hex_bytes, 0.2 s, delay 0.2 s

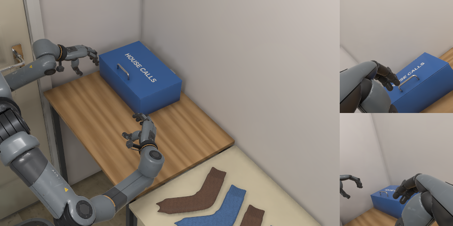R -56 1220 1155, -63 48 61, 51 -34 79, 60, tips 17 8 123, 27 84 125, 6 85 125, -16 85 121. L -253 1210 1467, 30 93 22, -74 37 -56, 59, tips 17 -9 123, 27 -85 125, 6 -85 125, -16 -85 121. Base. Camera 2242, 5 70 71, 100 -7 0

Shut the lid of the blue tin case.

done
